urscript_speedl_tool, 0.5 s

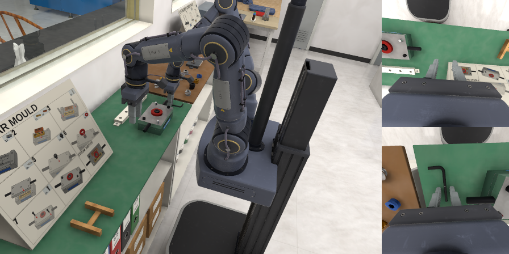R -7 711 1232, 0 100 -1, -22 -1 -98, 22. L -117 555 841, 0 100 0, -27 0 -96, 35. Base. Camera 724, 7 56 82, 99 -13 0

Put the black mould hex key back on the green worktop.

speedl(in_tool([0.044, 0.004, -0.163, 0.00, 0.00, 0.00]), a=5) # right
rq_move(204) # right
speedl(in_tool([0.001, 0.000, 0.000, 0.00, 0.00, 0.00]), a=5) # left
rq_move(175) # left
set_base([0.000, 0.000, 0.000])
